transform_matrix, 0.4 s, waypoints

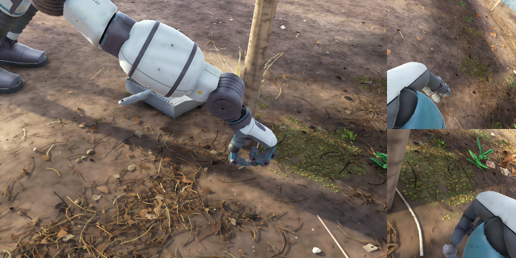R 918 -396 44, -9 -3 -100, 96 27 -10, 9, tips 24 37 133, 27 77 136, 8 55 82. L 761 236 359, 48 -74 -48, -67 -66 34, 119, tips 21 13 152, 30 -130 154, 6 -130 154. Camera 846 -1269 746, -8 82 -57, 99 14 7
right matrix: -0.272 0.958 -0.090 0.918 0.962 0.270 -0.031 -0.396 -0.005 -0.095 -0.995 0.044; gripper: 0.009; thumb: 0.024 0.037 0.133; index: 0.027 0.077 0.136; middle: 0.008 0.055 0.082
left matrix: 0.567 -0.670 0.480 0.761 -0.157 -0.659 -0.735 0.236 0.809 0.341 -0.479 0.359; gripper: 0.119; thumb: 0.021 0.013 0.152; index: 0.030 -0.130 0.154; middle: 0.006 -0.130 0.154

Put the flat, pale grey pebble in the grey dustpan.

right matrix: -0.271 0.957 -0.105 0.907 0.960 0.277 0.045 -0.398 0.072 -0.088 -0.994 0.064; gripper: 0.005; thumb: 0.025 0.039 0.132; index: 0.027 0.075 0.134; middle: 0.008 0.054 0.083
left matrix: 0.567 -0.670 0.480 0.761 -0.157 -0.660 -0.735 0.236 0.809 0.341 -0.479 0.359
